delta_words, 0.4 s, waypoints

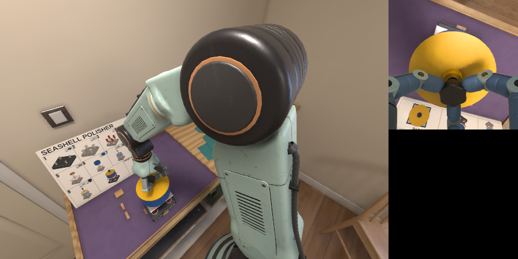R -169 524 313, 0 100 -1, -85 0 -52, 26, tips 0 -21 132, 18 10 132, -18 11 132. Base. Camera 1571, 0 64 77, 100 0 0

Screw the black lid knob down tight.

R right 1 cw 52 tipright 1 close 15t500505498i492496495m509493495 B500500500
